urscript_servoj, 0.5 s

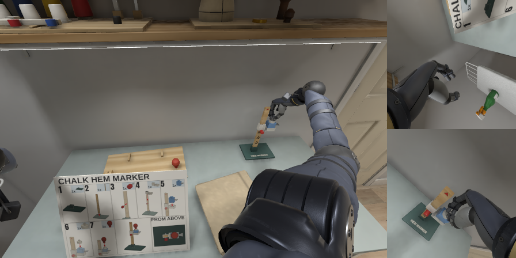R joints -28 63 70 57 -111 74 151, 248 -827 990, 4 4 -100, 86 -51 1, 0, tips 15 41 122, 23 54 124, 6 53 124, -10 41 57, -22 41 52. L joints 76 20 -69 99 23 -97 -26, 637 115 1129, 58 72 -37, -58 69 43, 38, tips 15 -20 125, 24 -73 125, 6 -73 125, -10 -40 66, -22 -39 59. Torso joints 733. Base. Head -49 39. Camera 104 -58 1456, 52 -59 -62, -75 -66 0
servoj([-0.4945, 1.0930, 1.2190, 0.9979, -1.9426, 1.2856, 2.6328]) # right
rq_move(255) # right
set_thumb([0.015, 0.041, 0.122]) # right
set_index([0.023, 0.054, 0.124]) # right
set_middle([0.006, 0.053, 0.124]) # right
set_ring([-0.010, 0.041, 0.057]) # right
set_little([-0.022, 0.041, 0.052]) # right
servoj([1.3298, 0.3527, -1.1978, 1.7343, 0.3932, -1.6946, -0.4469]) # left
rq_move(154) # left
set_thumb([0.015, -0.020, 0.125]) # left
set_index([0.024, -0.073, 0.125]) # left
set_middle([0.006, -0.073, 0.125]) # left
set_ring([-0.010, -0.040, 0.066]) # left
set_little([-0.022, -0.039, 0.059]) # left
set_torso([0.733])
set_base([0.000, 0.000, 0.0000])
set_head([-0.8484, 0.6790])

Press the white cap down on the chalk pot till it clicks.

servoj([-0.5131, 1.1024, 1.2480, 1.0047, -1.9485, 1.3198, 2.6465]) # right
set_thumb([0.016, 0.047, 0.120]) # right
set_index([0.023, 0.052, 0.123]) # right
set_middle([0.006, 0.051, 0.123]) # right
set_ring([-0.011, 0.042, 0.056]) # right
set_little([-0.021, 0.042, 0.051]) # right
servoj([1.3316, 0.3528, -1.1963, 1.7348, 0.3948, -1.6959, -0.4480]) # left
rq_move(152) # left
set_thumb([0.015, -0.020, 0.124]) # left
set_index([0.024, -0.074, 0.126]) # left
set_ring([-0.010, -0.041, 0.065]) # left
set_little([-0.021, -0.039, 0.059]) # left
set_base([0.000, 0.000, 0.0012])
set_head([-0.8462, 0.6796])
